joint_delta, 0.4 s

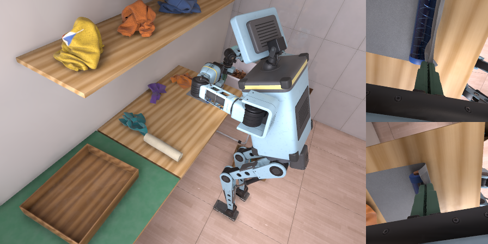R joints 107 63 -92 112 -98 81 -44, 455 -322 98, -1 1 -100, -100 -7 1, 2. L joints 110 -6 -97 80 84 -76 0, 441 -135 96, 1 -11 -99, -100 -6 0, 2. Torso joints 399. Base. Camera -97 1198 1149, 35 -63 -69, -82 -57 10

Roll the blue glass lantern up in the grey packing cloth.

R508455472427500473475503 L484512494452502545443498 T499 B500500500
